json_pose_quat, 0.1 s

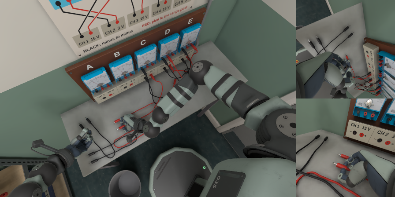R 502 -28 -2, 28 51 -81, 88 -48 1, 2, tips 15 27 90, 16 47 91, 5 37 56, -8 34 50. L 552 65 167, 6 -100 -6, -5 -6 100, 12, tips 14 -22 90, 15 -56 92, 5 -37 62, -8 -33 55. Base. Camera 301 22 762, 23 -30 -93, -81 -58 -1
{"right": {"position": [0.502, -0.028, -0.002], "rotation": [0.152, -0.817, -0.489, -0.265], "gripper": 0.002, "thumb": [0.015, 0.027, 0.090], "index": [0.016, 0.047, 0.091], "middle": [0.005, 0.037, 0.056], "ring": [-0.008, 0.034, 0.050]}, "left": {"position": [0.552, 0.065, 0.167], "rotation": [0.685, 0.728, 0.004, 0.037], "gripper": 0.012, "thumb": [0.014, -0.022, 0.090], "index": [0.015, -0.056, 0.092], "middle": [0.005, -0.037, 0.062], "ring": [-0.008, -0.033, 0.055]}, "base": [0.000, 0.000, 0.000]}

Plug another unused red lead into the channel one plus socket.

{"right": {"position": [0.506, -0.018, 0.011], "rotation": [0.153, -0.817, -0.489, -0.265], "gripper": 0.000, "thumb": [0.017, 0.044, 0.081], "index": [0.019, 0.031, 0.080], "middle": [0.005, 0.037, 0.055], "ring": [-0.008, 0.035, 0.048]}, "left": {"position": [0.552, 0.065, 0.166], "gripper": 0.011, "index": [0.014, -0.057, 0.091]}}
